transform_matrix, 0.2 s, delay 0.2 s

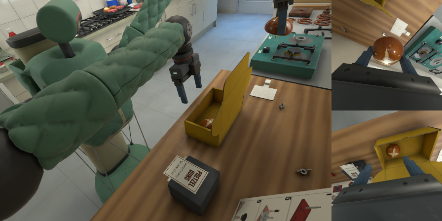R 540 144 1014, 18 0 -98, 0 100 0, 88. L 725 418 1158, 17 5 -98, -28 96 1, 73. Base. Camera 824 -295 1402, -53 54 -66, 79 59 -15
right matrix: -0.984 -0.002 0.179 0.540 -0.002 1.000 0.001 0.144 -0.179 0.001 -0.984 1.014; gripper: 0.088
left matrix: -0.946 -0.277 0.167 0.725 -0.272 0.961 0.054 0.418 -0.176 0.006 -0.984 1.158; gripper: 0.073
base: 0.000 0.000 0.000

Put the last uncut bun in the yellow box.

right matrix: -0.984 -0.002 0.178 0.541 -0.002 1.000 0.001 0.143 -0.178 0.001 -0.984 1.013
left matrix: -0.946 -0.277 0.167 0.726 -0.272 0.961 0.054 0.418 -0.175 0.006 -0.984 1.158; gripper: 0.072
base: -0.004 0.001 -0.002
